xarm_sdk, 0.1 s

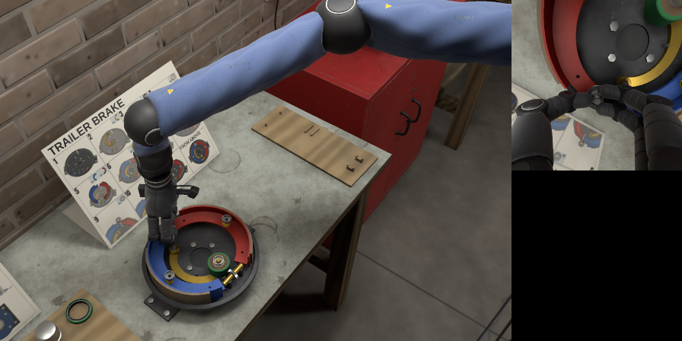R 963 -27 69, 1 0 -100, -19 98 0, 7, tips 0 -18 158, 15 14 160, -15 9 160. Base. Camera 519 645 1140, 21 -63 -74, -95 -30 -1
arm.set_servo_cartesian([963.2, -27.2, 68.7, 179.9, 0.4, -168.9])
arm.set_gripper_position(36)
arm.move_thumb(0.0, -17.5, 158.0)
arm.move_index(15.2, 13.6, 160.5)
arm.move_middle(-15.2, 9.4, 159.5)
base.move(0.0, 0.0, 0.0)

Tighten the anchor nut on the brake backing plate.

arm.set_servo_cartesian([962.2, -26.7, 68.1, 179.9, -0.2, -167.3])
arm.set_gripper_position(34)
arm.move_thumb(0.0, -18.5, 158.0)
arm.move_index(15.2, 14.6, 160.5)
arm.move_middle(-15.2, 10.4, 159.5)
